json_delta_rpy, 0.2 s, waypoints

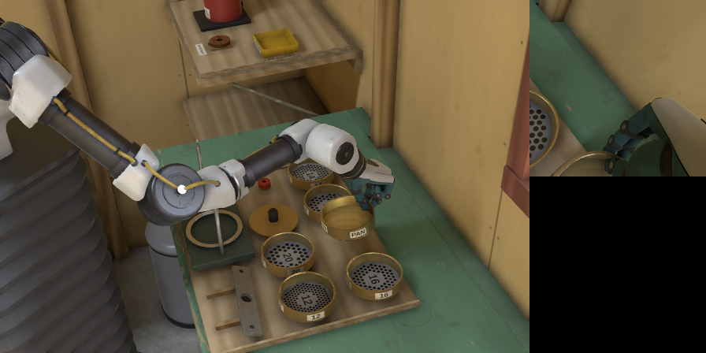R 483 -564 899, 0 0 -100, 96 -30 0, 0, tips 15 40 124, 24 51 125, 6 52 124, -10 40 60, -21 40 54. Base. Camera -495 -1131 1820, 61 52 -60, 61 -79 -7

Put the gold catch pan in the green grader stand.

{"arm": {"position": {"x": -6.6, "y": 36.6, "z": 18.1}, "rotation": {"roll": 0.6, "pitch": 0.5, "yaw": -0.5}, "thumb": {"thumb_x": 6.1, "thumb_y": 39.1, "thumb_z": -24.0}, "index": {"index_x": -5.9, "index_y": -21.4, "index_z": -11.9}, "middle": {"middle_x": -1.3, "middle_y": -16.8, "middle_z": -10.5}, "ring": {"ring_x": 0.0, "ring_y": 1.0, "ring_z": -2.1}, "little": {"little_x": 0.1, "little_y": 0.8, "little_z": -1.3}}, "base": {"forward": 0.1, "left": 0.2, "turn_left": 0.0}}
